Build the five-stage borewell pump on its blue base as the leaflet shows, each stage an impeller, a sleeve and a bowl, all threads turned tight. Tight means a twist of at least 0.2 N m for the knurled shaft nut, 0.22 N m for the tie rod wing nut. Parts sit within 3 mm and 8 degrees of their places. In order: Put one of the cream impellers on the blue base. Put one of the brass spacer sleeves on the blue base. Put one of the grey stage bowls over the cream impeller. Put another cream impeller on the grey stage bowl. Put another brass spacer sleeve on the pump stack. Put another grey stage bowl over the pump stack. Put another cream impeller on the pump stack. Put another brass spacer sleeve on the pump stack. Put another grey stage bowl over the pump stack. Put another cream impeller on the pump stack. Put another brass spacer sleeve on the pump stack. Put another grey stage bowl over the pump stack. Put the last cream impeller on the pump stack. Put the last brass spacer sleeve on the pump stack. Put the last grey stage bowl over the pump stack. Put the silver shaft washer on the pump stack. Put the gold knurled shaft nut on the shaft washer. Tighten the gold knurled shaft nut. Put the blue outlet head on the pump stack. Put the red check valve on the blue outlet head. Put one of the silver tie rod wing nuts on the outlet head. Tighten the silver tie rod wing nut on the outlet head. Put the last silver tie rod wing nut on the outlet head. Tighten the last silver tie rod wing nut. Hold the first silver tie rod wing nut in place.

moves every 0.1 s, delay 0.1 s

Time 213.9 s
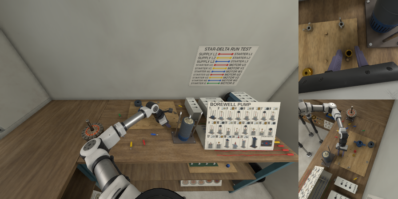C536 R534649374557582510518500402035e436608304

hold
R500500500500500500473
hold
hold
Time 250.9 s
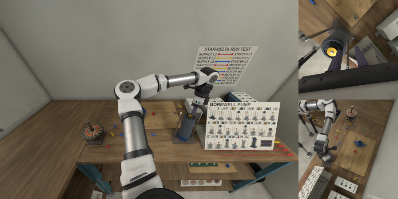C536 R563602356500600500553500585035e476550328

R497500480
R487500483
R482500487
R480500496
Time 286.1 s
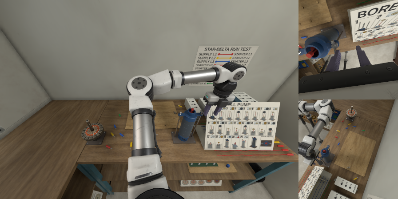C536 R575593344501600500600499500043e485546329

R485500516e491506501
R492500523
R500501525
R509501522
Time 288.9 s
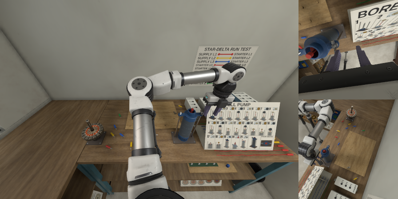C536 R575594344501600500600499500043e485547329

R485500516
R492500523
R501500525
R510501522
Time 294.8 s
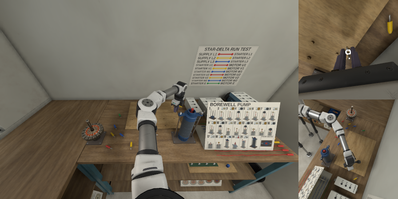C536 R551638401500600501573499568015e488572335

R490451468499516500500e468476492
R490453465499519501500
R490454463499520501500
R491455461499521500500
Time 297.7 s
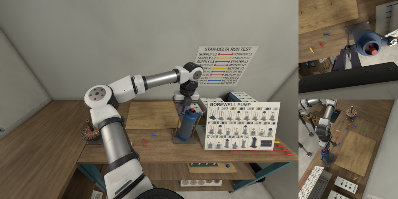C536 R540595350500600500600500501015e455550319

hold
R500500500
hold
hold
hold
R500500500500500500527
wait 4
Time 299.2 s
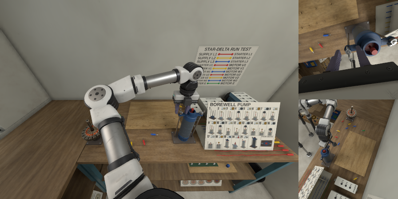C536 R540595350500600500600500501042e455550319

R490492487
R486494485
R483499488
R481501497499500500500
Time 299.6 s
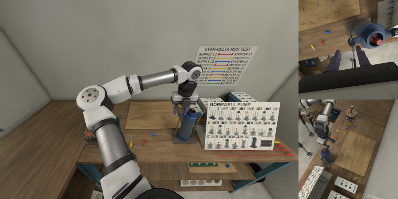C536 R535593345500600501600500501042e451549316

R481500507
R485500517
R492500523500500501500
R502501525
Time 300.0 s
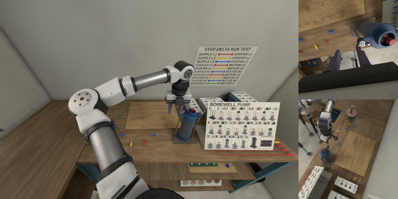C536 R529593348501600500600499500042e447550313

R510500522
R517500513
R520500502
R519500491
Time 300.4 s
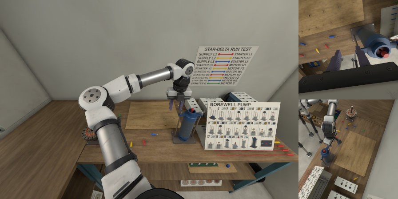C536 R533593355500600499600500500041e452550317

R514501482
R506501476
R497500475
R488500480
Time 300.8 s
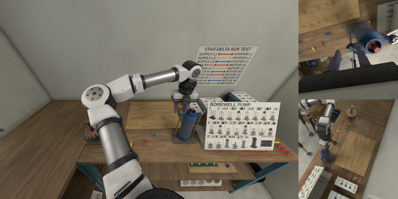C536 R537593347500600500600500500042e453548317

R482500489
R480501500e485507492
R482500510
R487500520
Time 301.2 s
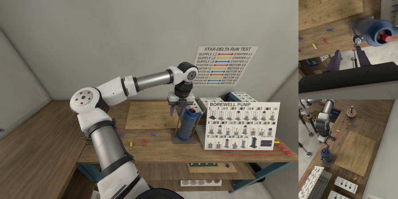C536 R530593346500600500600500500042e447550314

R495500525
R505500524
R513500519
R519501509
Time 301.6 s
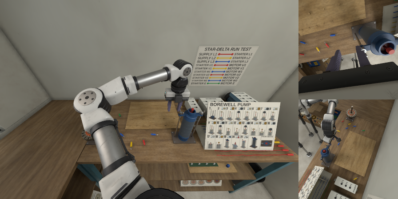C536 R530593354500600499600500500042e449551315

R520500498
R518500487
R512500479
R503501475
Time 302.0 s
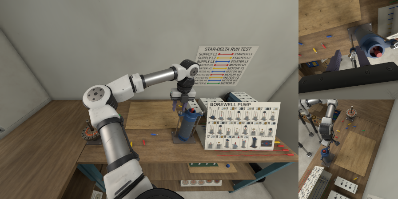C536 R538593351499600500600501501042e454549318

R494501477
R485500484
R481500493
R480500504
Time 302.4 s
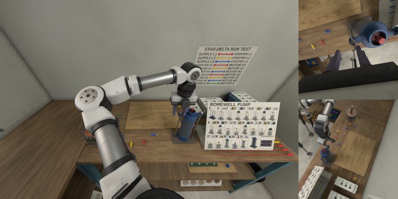C536 R533593344500600500600500500043e449549314

R483500514
R490500522
R499500525
R508500523
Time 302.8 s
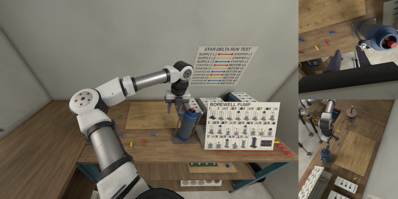C536 R529593350500600500600500500042e447550314

R515501515
R519500505e516501511
R519500495
R516501485
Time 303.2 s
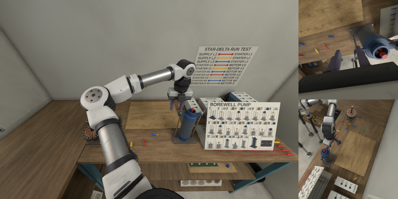C536 R536594354499600500600501500041e454551319

R509501477
R500500474
R491500478
R484500487
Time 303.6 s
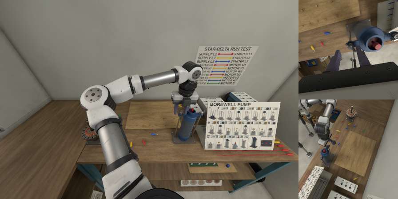C536 R536594345500600500600500500042e451549317

R481501497
R481500508
R485500517
R493500524
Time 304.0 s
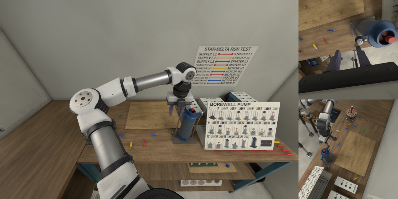C536 R530594347500600500600500500042e447551314

R502500525
R511500521
R517501512
R520500501
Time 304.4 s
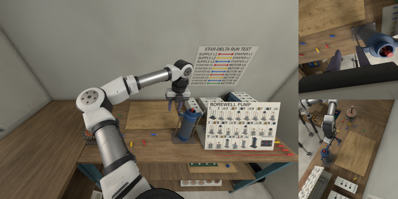C536 R533594355500600499600500500041e452551317

R518500491
R512500482
R505501480
R501501486
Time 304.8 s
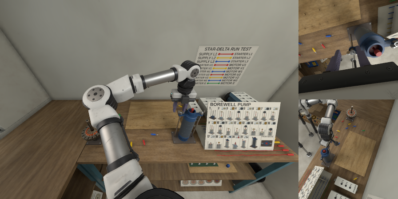C536 R537594350499600500600501501042e454549318

R500500494
hold
hold
R501494501
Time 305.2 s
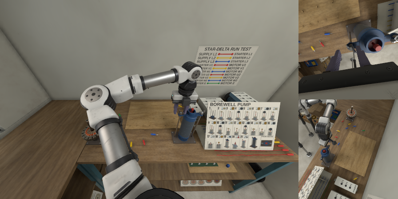C536 R537594348500600500600500500042e453549318

R502489501500498500500
R504487502500493500500
R505490502500489500481e506494501
R505493503500486500500e505495501
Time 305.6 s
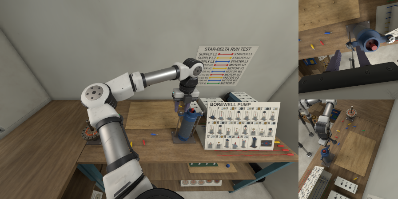C536 R539590349500600500600500509042e455547318

R504497502500485500478
R502504502500484500500
R501510501500483500500
R500512501500485500500
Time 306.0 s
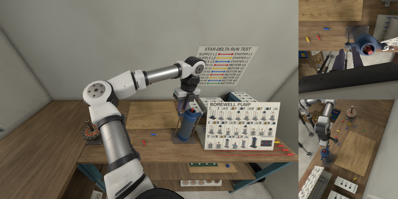C536 R540590350500600500596500527020e456546318

R500511500500489500500
R500507500
R500503500501498500500
hold
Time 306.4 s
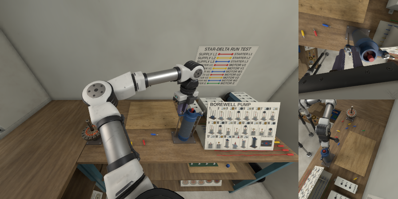C536 R540594350500600500592500540020e456546318

R500500500500500500500
hold
R500500500500504500494
R500500500500511500500
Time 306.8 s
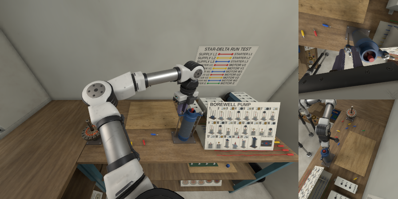C536 R540594350500600500592500538020e456546318

R500499499500520500500
R500500499500527500500
R500500500500536500500
R500500500499545500500
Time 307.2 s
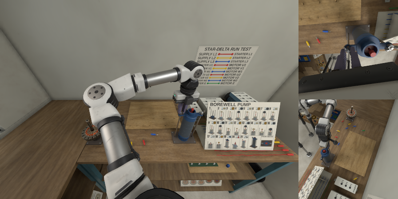C536 R540594349500600500599500511014e456548318

R500500500499551500500
R500500500499553500500
R500501500500553500500e501504502
R501501500500553500500
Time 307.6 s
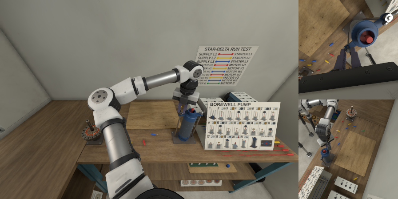C536 R540594349500600499583500444014e456554321

R501500500500548500500e500497499
R500500500500541500500e500494498
R500500500500534500500
R500500500500532500500
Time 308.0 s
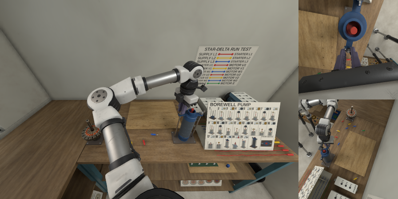C536 R540594350500600500529500404014e455553321

R500500500500531500500
R500500500500531501500e501494498
R500500500500531501500
R500500500500531500500
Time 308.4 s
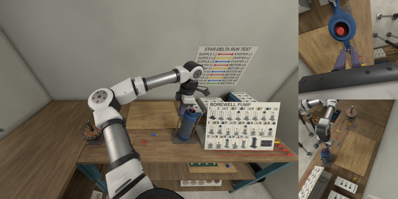C536 R540594350500600500491500400014e456554321

R500500500499531500500
R500500500499532500500e500497499
R500500500500532500500e500491497
R500500500500531500500
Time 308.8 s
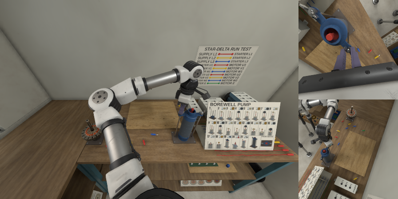C536 R540594350500600500445500416014e456553321

R500500500500531500500
R500500500500531500500e501504502
R500500500500532501500e500492497
R500500500500492500500e500500500
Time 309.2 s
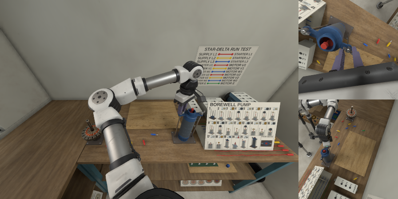C536 R540594350500600500419500441022e456555321

hold
hold
hold
hold
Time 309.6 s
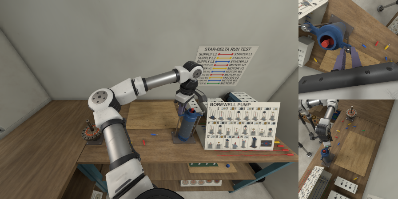C536 R540594350501600500427500431016e456555321

R500500500500501500510
hold
R499500500
hold
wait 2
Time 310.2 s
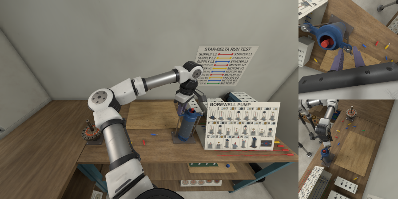C536 R540594350501600500427500432026e455555321

R501495499
R501484498500499500500
R507472498500494500500
R521465497500483500500
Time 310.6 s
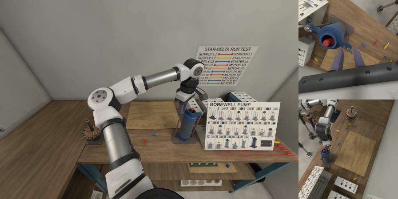C536 R540588349501600500429500430026e457552321

R537469497500473500494
R549483500501466500500
R553501502501464500500
R549518503500465500500
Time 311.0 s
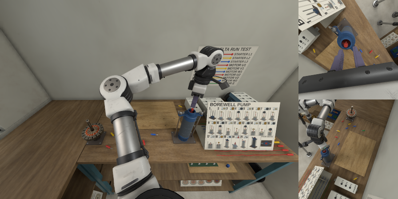C536 R558581349500600500465500406025e473541323

R538530503500470499500
R522534503501480499500
R509529501501489499500
R503516500
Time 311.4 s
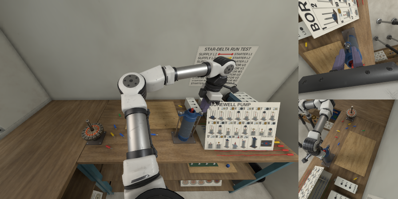C536 R568591349500600500494500400020e481542326

hold
hold
R499500500
hold
hold
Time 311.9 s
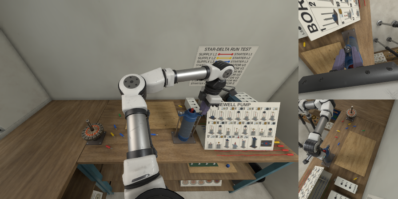C536 R569594349500600500496500400020e481544327

R500500501500506500494
R501500501500512501500
R501500501500516501500
R500500500500517500500
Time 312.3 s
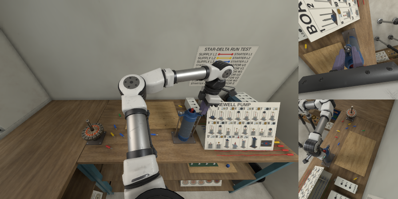C536 R569594350500600500488500401020e481544327

R499500500500522500500
R499500500500527500500
R500501500499530501500
R500501500499530501500
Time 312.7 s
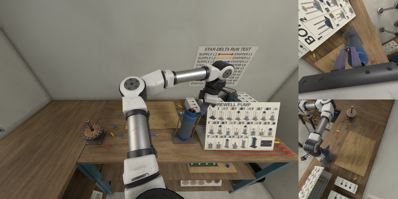C536 R569594350500600500455500411018e481547328

R500501500500531500500
R500500500500498500495
hold
hold
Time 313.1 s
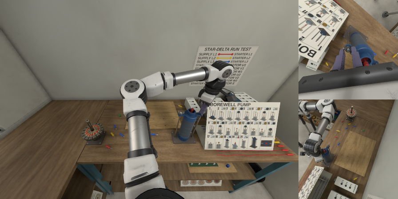C536 R569594349500600500442499419015e482548329

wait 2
R500500501500500500511
R500499501501500499500
R500490501
R500478500501500500530
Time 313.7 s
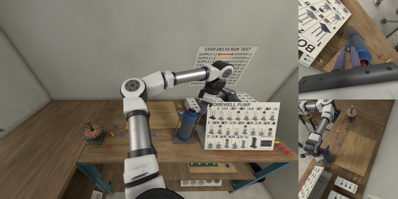C536 R569594350500600500444500417015e481548329

R500462496
R500456488500501500540
R501461474500501500540
R501472462500500500540
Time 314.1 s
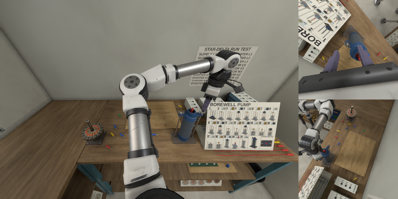C536 R568581348500600501443501418058e482542327

R500484460500500500538
R499491469
R500497483
hold
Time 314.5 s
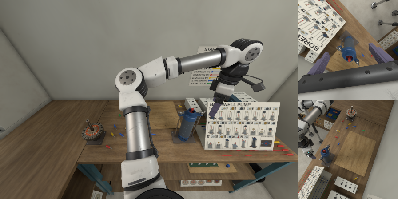C536 R568572333500600501443501418110e481536323

hold
hold
hold
hold
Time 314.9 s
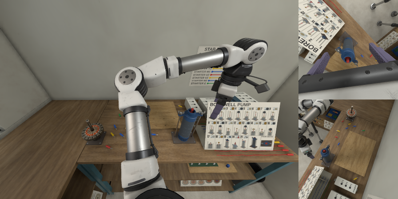C536 R569572332500600501443501418110e481536323

hold
hold
hold
hold
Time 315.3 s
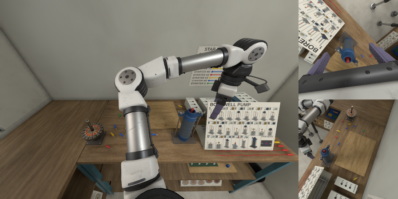C536 R569573332500600501443501418110e481536323

hold
hold
hold
hold
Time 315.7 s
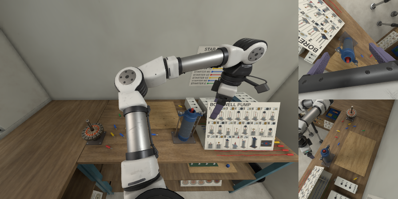C536 R569573332500600501443501418110e481536323

done
